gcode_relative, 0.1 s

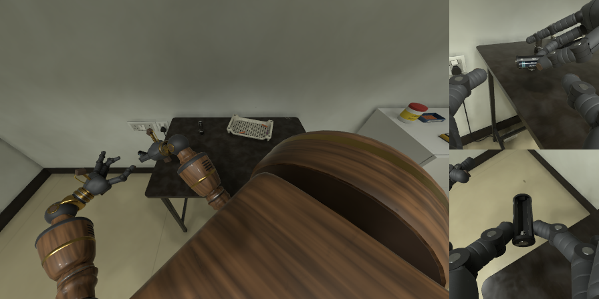R 678 -134 139, 75 37 -55, 32 -93 -18, 14, tips 0 -18 144, 23 87 141, 0 14 146, -23 79 145. L 687 -39 150, 26 -96 0, -96 -26 0, 76, tips 0 48 145, 23 -102 130, 0 -46 147, -23 -102 130. Camera 106 -57 671, 47 -48 -74, -71 -70 0

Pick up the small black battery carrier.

T1 G91 G1 X0.7 Y8.1 Z3.0 A6.1 B0.8 C-1.3 S0.3
T2 G91 G1 X0.0 Y0.0 Z0.0 A0.0 B0.0 C0.0 S76.2
